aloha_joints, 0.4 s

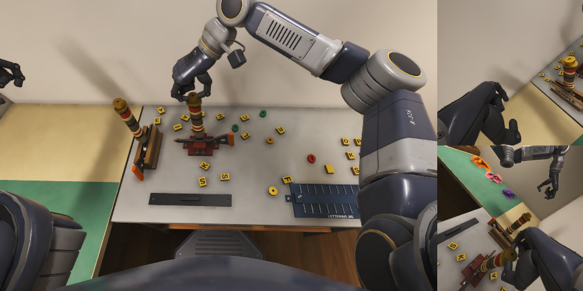R joints 11 88 -77 70 111 -76 -48, 469 79 1021, -1 0 -100, -26 97 0, 11, tips 17 29 106, 18 63 108, 7 45 63, -10 43 56, -22 42 51. L joints 85 74 -46 83 84 -96 -18, 420 499 1078, -1 -9 -100, -98 18 0, 26, tips 16 -19 107, 16 -75 108, 6 -44 74, -10 -40 66, -21 -39 59. Torso joints 563. Base. Head 1 60. Camera 101 3 1407, 50 1 -87, 2 -100 0
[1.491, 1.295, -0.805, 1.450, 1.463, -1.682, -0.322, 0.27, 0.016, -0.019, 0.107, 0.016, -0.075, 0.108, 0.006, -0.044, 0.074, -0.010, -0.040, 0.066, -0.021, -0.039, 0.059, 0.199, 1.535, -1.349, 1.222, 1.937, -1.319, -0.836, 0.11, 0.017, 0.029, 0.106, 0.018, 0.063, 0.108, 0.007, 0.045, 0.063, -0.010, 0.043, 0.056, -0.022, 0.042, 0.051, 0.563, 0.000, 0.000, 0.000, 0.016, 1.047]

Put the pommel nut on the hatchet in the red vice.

[1.493, 1.291, -0.807, 1.452, 1.461, -1.681, -0.324, 0.26, 0.016, -0.019, 0.108, 0.017, -0.075, 0.108, 0.006, -0.044, 0.074, -0.010, -0.040, 0.066, -0.021, -0.039, 0.059, 0.141, 1.360, -1.087, 1.234, 1.663, -1.486, -0.778, 0.00, 0.017, 0.033, 0.104, 0.020, 0.054, 0.104, 0.007, 0.044, 0.063, -0.011, 0.043, 0.056, -0.021, 0.041, 0.051, 0.565, 0.000, 0.000, 0.000, 0.016, 1.047]
